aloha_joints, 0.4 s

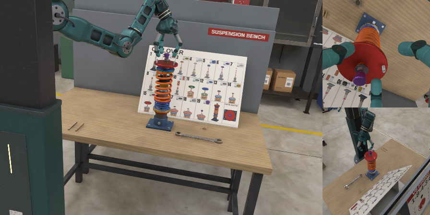R joints 32 61 82 -37 -115 -147, 504 -333 396, 0 0 -100, 0 100 0, 70, tips 0 -43 151, 38 22 151, -38 22 151. Torso joints 654. Base. Camera -887 -551 692, 92 14 -37, 18 -98 9
[0.553, 1.073, 1.436, -0.648, -2.004, -2.559, 0.48, 0.000, -0.043, 0.151, 0.038, 0.022, 0.151, -0.038, 0.022, 0.151, 0.654, 0.000, 0.000, 0.000]

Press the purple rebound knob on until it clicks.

[0.595, 1.062, 1.466, -0.629, -2.005, -2.593, 0.54, 0.000, -0.048, 0.153, 0.042, 0.024, 0.153, -0.042, 0.024, 0.153, 0.654, 0.000, 0.000, 0.000]
